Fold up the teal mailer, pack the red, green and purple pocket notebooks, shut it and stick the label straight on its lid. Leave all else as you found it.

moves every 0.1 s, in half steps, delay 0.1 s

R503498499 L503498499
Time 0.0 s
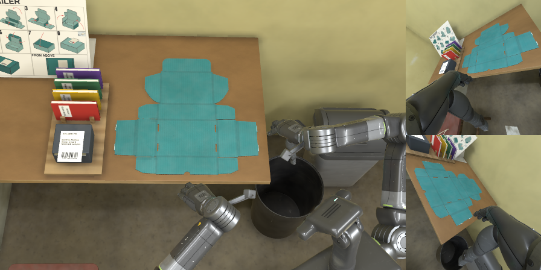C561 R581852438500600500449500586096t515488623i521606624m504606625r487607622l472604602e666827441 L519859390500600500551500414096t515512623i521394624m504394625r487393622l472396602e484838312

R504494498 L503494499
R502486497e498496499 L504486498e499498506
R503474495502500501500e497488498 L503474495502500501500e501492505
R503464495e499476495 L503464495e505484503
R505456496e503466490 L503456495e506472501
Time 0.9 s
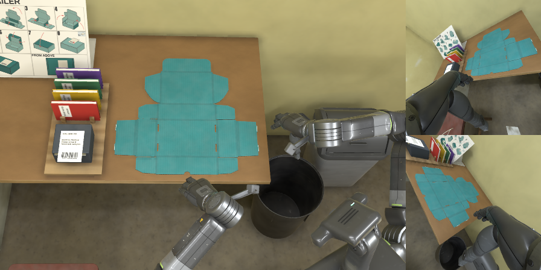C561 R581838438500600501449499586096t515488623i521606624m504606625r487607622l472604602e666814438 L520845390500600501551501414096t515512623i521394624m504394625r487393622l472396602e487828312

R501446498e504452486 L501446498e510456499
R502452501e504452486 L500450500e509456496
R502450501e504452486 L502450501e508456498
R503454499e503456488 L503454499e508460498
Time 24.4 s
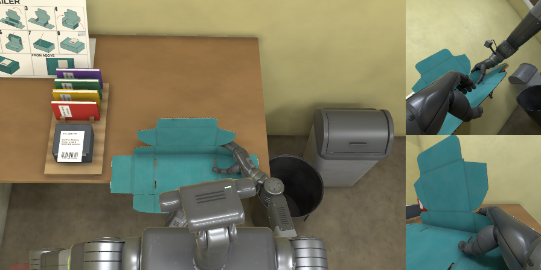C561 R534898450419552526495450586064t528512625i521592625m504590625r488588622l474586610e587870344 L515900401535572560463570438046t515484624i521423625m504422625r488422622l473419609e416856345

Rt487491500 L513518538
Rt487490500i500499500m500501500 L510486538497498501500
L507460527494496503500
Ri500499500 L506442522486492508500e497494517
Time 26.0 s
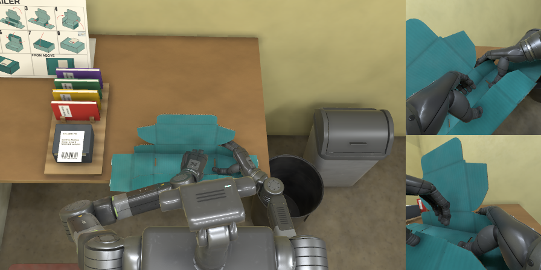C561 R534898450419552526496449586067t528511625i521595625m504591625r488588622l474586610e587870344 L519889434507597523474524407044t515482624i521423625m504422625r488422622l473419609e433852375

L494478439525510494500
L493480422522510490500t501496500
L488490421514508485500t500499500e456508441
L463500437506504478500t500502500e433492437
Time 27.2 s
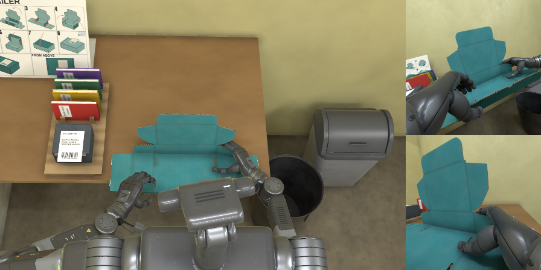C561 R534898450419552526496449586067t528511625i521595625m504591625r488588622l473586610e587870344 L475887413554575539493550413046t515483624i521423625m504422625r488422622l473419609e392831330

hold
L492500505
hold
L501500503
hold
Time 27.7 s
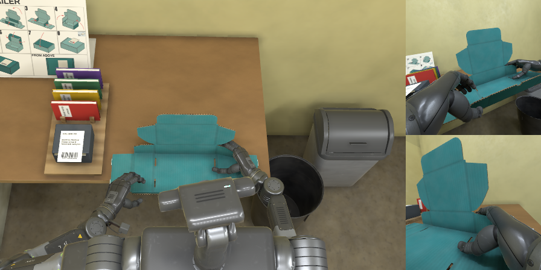C561 R534898450419552526496449586067t528511625i521595625m504591625r488588622l473587610e587870344 L471887414556573539495550414046t515483624i521423625m504422625r488422622l473419609e391831327

L501500503t500503500i500498500m500498500r500498500l500498500
R498514499505500496500 L497500517499498497500t500508500i500492500m500492500r500492500l500493500
R498514496508500498500 L495498536499494495500t500513500i500487500m500487500r500487500l500491500e505510515
R498512496511502497500 L495498560496492495500t500514500i500486500m500487500r500487500l500491499e509514533
R498512496512502495500 L500496574491494495500i500491500e509512552
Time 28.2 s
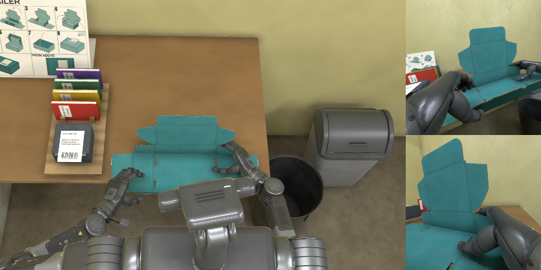C561 R534898450419551528496446584067t528511625i520595625m504591625r488588622l473587610e585870343 L470887420557572540500549413070t515495624i521410626m504410625r488410622l472410609e392833331

R498512496512500495500 L513496577488498497500l500495498
R498512496511500497500 L525498573487498499500
R498514496508500498500 L543500558486500501500
L555504541486500501500t501498501
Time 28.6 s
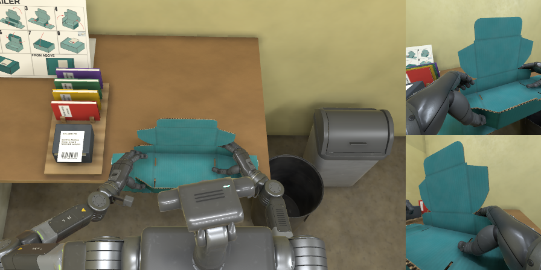C561 R534897449419549531496442581067t528511625i520595625m504591625r488588622l473587610e583871343 L475887434558574534501541409080t514502624i521407626m504407625r488407622l473407608e394833346

L559504523486500501500t502498501
L553504508488498500500t503497501
L519500504493498500500
L475500506
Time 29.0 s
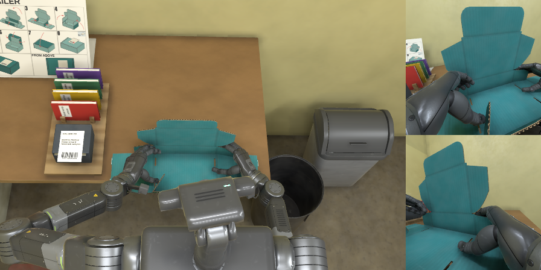C561 R534897449418549531496441581067t528511625i520595625m504591625r488588622l473587610e583871343 L483888436557577528501534406077t515499625i521407626m504407625r488407622l473407608e397833356

L438500515494502506500t502499500
L428500520489506510500
R498514499 L433498528485508514500t500501500
L446502529482510519500t499501500
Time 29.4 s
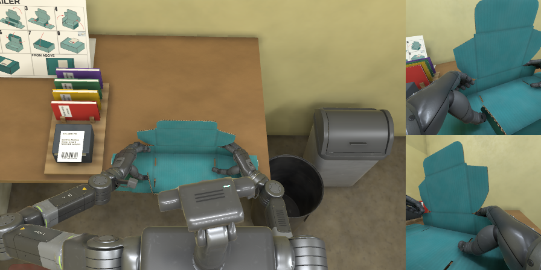C561 R534897449419549531496441581067t528512625i520595625m504591625r488588622l473588610e583871343 L470888439553582521496528404077t516498625i521407626m504407625r488407622l473406608e392823357

L454502526481512521500
L454506526479514520500
L455508529477514519500
L456510532478516517500
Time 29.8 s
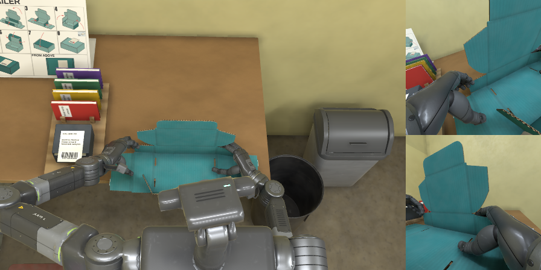C561 R534897449419549531496441581067t528512625i520595625m504591625r488588622l473588610e583871342 L461890444543590505484512402078t516499625i521407626m504407625r488407622l473406608e393806371

L461512539481522509500
L471512541480526498500
L504508533480530474500e562490569
L538508511479528457500e540550535
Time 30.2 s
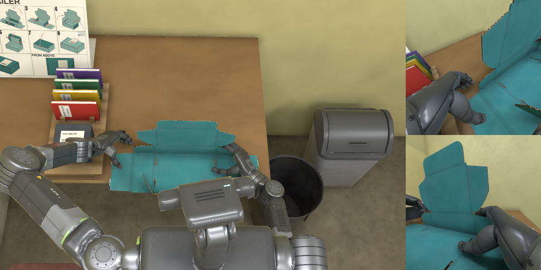C561 R534897449418549531496441581067t528511625i521595625m504591625r488588622l473588610e583871342 L456892451545588486467501405078t516499625i521407626m504407625r488407622l473406608e405793389

L548512473482520464500e507560500
L547504451490506478500e480538474
L547502444494492483500e466530459
L554502448494480483500e466536455
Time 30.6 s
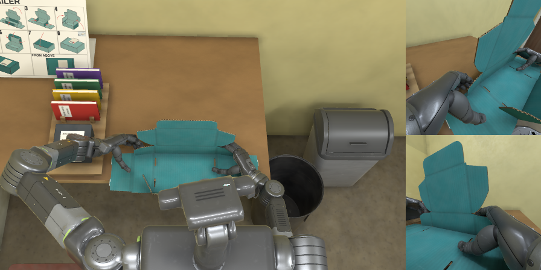C561 R534897449418549531495441581067t528511625i521595625m504591625r488588622l473588610e583871342 L466893443561575475462500408078t516499625i520405625m504407625r488407622l473406608e403803385

L556502461496470486500i501502500
L558500472498462492500
L563500476498462496500i501504501
L567498481498466499500
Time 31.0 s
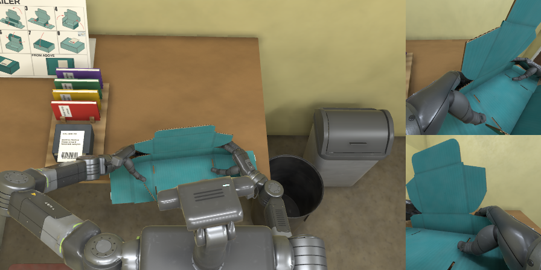C561 R533897449418549531495441581067t529511625i521594625m504591625r488588622l473588610e583871342 L477893437570570489485500401079t515499625i521405625m504406625r488407622l473406608e397813374

L567496488500472500500
L561494494500480500500i501503500
Rl500503499 L552494498500488500500i501503500
L535498500
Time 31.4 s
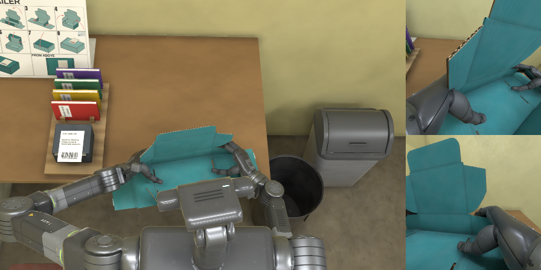C561 R534897449418549531495441581068t529510625i521594625m504591625r488588622l473588609e583871343 L488892436572570500501500400079t515499625i521405625m504406625r488407622l473406608e399828366

hold
hold
L497500498t499503500i500503501m500499500r500498500l500497499
L475500499l499496498
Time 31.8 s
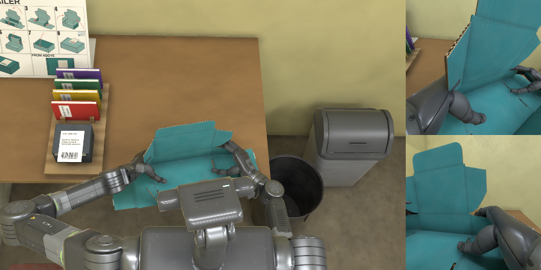C561 R534897449418549531495441581068t529510625i521594625m504591625r488588622l473590609e583871343 L488892436572569501502500400080t515500625i521405625m504405625r488406622l473406607e399829365

L444498500501502505500t499503499i500502501r500498500l499496498
L417494500505502508500i500501500l500499499
L404492485515508514500i500498500l500501501
L409490474524512519500t500499500l500501501
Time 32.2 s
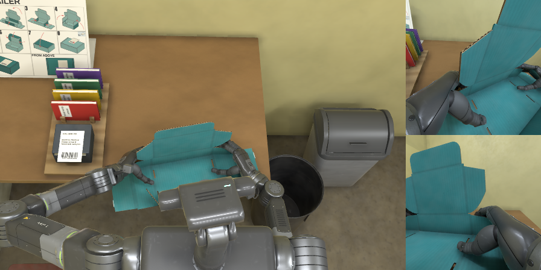C561 R534897449418549531495441581068t529510625i521595625m504591625r488588622l473590609e583871342 L473891435568573503499505400082t515503624i521407626m504405625r488404622l472403606e393821360

L431496467526510520500i500498500
L455500469524502514500
L468506467523498511500
L472508469522496510500
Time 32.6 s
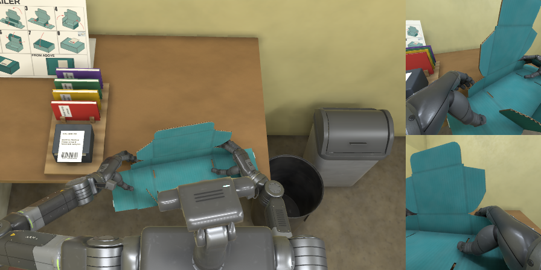C561 R534897449418549531495441581068t529510625i521595625m504591625r488588622l473590609e583871342 L462891429560579514494522403082t515502624i522405626m504405625r488404622l472404606e389823344

L480510472522492506500i499500499
L488514472520488502500
L489520471519484499500
L491520472519484499500
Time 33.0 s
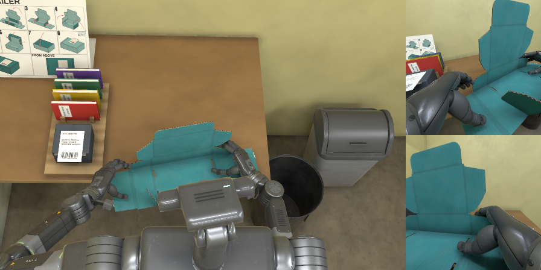C561 R534897449418549531495441581068t529510625i521595625m504591625r488588622l473590609e583871343 L458893423556577530500536407082t515502624i521405625m504405625r488404622l472404606e394835325

L491520472519484499500
L490522469522480499500
L487530460528474500500
L484544449532470500500t498504500
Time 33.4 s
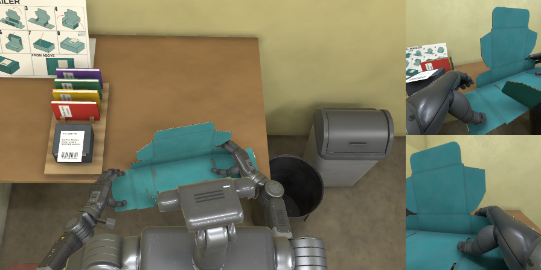C561 R534897449418549531495441581068t529510625i521595625m504591625r488588622l473590609e583871343 L455896417551570550513551415073t519493625i521405625m504405625r488404622l472404606e413849303

L484546449531472499500t495511499
L488540458526476499500t492515499
L493532477518484501500t490518498
L499520495509492501500t489517497
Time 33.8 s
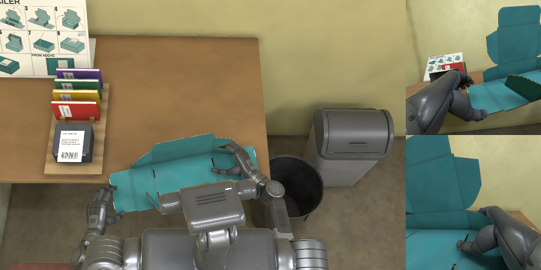C561 R534897449418549531496441581068t529511625i521595625m504591625r488588622l473590609e583871343 L451903408541560569526565428083t515503625i521405625m504405625r488404622l472404606e441858290

Rt486493499i500494500m500497500r500496500 L501502505t498502499
Lt502496501
Lt503494501
hold
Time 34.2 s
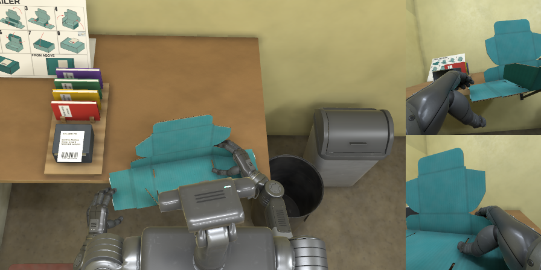C561 R534897449418549531496441581066t529510624i521593625m504589625r488584622l473590609e583871343 L451903408541558570527566430084t514504624i521405625m504405625r488404622l472404606e443859290

Lt501498500
L501500505
L503500506
L501500505
hold
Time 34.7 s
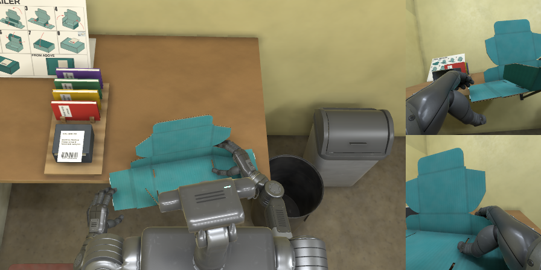C561 R534897449418549531496441581066t529510624i521592625m504589625r488584622l473590609e583871343 L452903408541558570527566430082t515502624i521405625m504405625r488404622l472404606e443859290

hold
Rt490493501 L511492497
R500514504t490492501i500499501m500502500r500504500l499502499 L524482491
Rt490490501i500501501m500505500r500509500l499505498 L533474491
R498516503t489489500i500502501m500506500r500511500l499506498 L533468499
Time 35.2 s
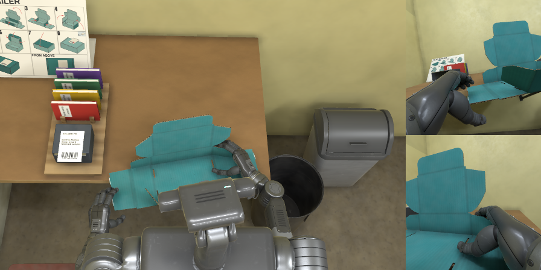C561 R534897449418549531496441581067t530509624i521593625m504589625r488586622l473590609e583870343 L455901407541558570527566430082t515502624i521405625m504405625r488404622l472404606e445858288

Rt488488500 L528468512
Rt485485499 L520474521
Rt482483498 L506484534500504500500
Rt480482498i499497500 L493494543500510500500
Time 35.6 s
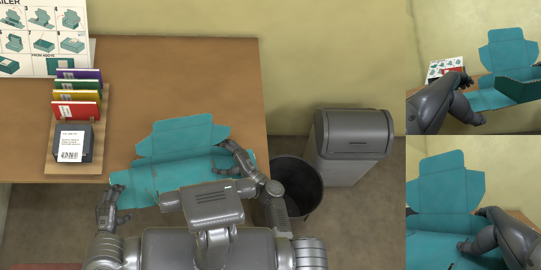C561 R534897450418549531496441581072t530508625i521597625m504595625r488595622l472596607e583870343 L460895410541558570526566430082t515502624i521405625m504405625r488404622l472404606e444858289

Rt478480497 L485500549500516500500
R498518499503502495500t475479496i500497500 L484500551500518500500
Rt473478495 L484500551500518500500
Rt471477494i501497501 L486500547500516500500
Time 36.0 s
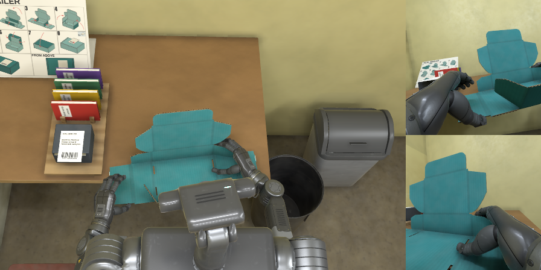C561 R534897450418548532496441581074t529506625i520596625m504595625r488595622l472596607e583870343 L457895418548558565519566427084t515503624i521405625m504405625r488404622l472404606e430859300

Rt470477494 L489500542500514500500t500497501
Rt468476492 L494498534500510500500
Rt468476491i501496501 L497494517500506500500
Rt467475490 L501482503t499496501
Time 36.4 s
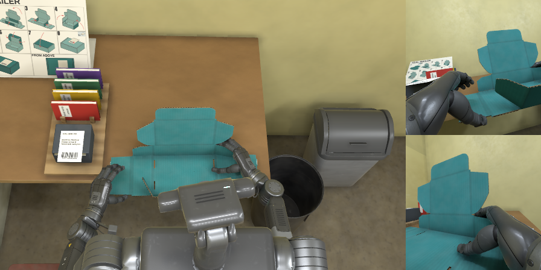C561 R534896450418548532497441581074t526506626i520596625m504595625r488595622l472596607e582871343 L455895425554558561512566426085t516504624i521405625m504405625r488404622l472404606e422858308

Rt481489497m500499500r500496500l501497501 L505456499t499495501
Rt487497499i501496500m500498500r500494500l501495502 L511432504497502498500
Rt489498499 L523428516478508494500t500499500
Rt488495500i500496501 L534440525458514489500t500501499
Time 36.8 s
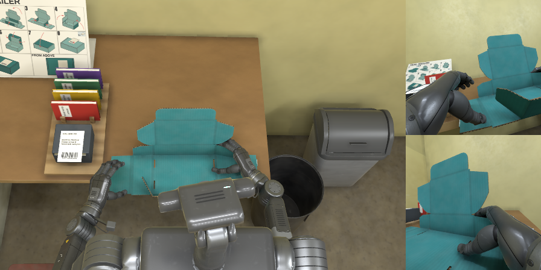C561 R534897450418548532497441581071t527509625i521597625m504593625r488591622l473593608e582871343 L457885425556559559512564424080t515500625i521405625m504405625r488404622l472404606e412851309

Rt487491500 L532456528455514490500t500502499
Rt487489500i500497501m500501500 L524472523460512493500
L522476518465510493500
Rt485488499i500498500 L520476517466510494500
